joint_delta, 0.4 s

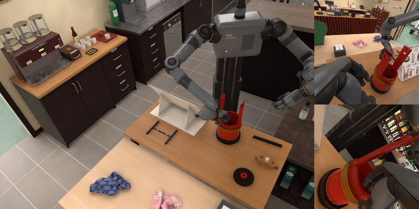R joints 51 58 -72 94 123 -65 -123, 460 -128 189, 12 35 -93, -81 58 11, 30, tips 17 24 123, 26 70 124, 6 70 124, -13 40 66. L joints 13 48 -9 115 92 -87 10, 446 172 342, -56 -37 -74, -71 68 20, 32, tips 17 -22 124, 26 -71 124, 6 -71 125, -13 -40 66. Torso joints 920. Base. Camera 1499 -364 1361, -73 -11 -68, -4 99 -12

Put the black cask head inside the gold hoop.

R526533511511530470504501t500500500i500500500m500500500r500500500 L501500501500501499501500t500500500i500500500m500500500r500499499 T499 B500500500
